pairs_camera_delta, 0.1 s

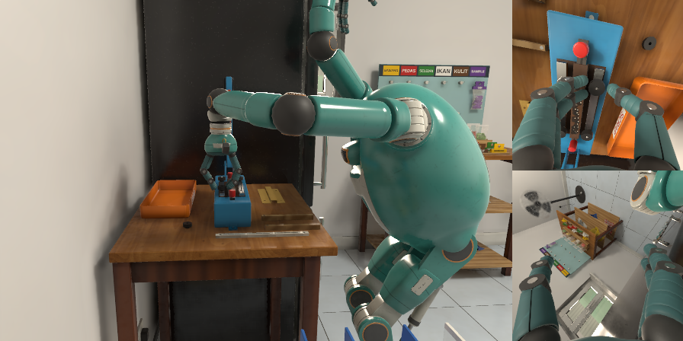R 365 -551 1389, 51 60 61, -72 69 -7, 126, tips 0 -75 146, 12 74 147, -12 74 147. L -99 40 1120, -1 98 21, -98 4 -21, 27, tips 0 23 145, 12 -22 146, -12 -22 146. Base. Camera 381, 1 -98 -21

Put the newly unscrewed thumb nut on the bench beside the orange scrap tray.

R: position x=+0 y=+0 z=+0 | L: position x=+0 y=+0 z=+1 rotation rx=+0.2 ry=+28.2 rz=+5.9 grip=-4 thumb thumb_x=+0 thumb_y=-3 thumb_z=+0 index index_x=+0 index_y=+2 index_z=+0 middle middle_x=+0 middle_y=+3 middle_z=+0 | base forward=+0 left=+0 turn_left=+0.0
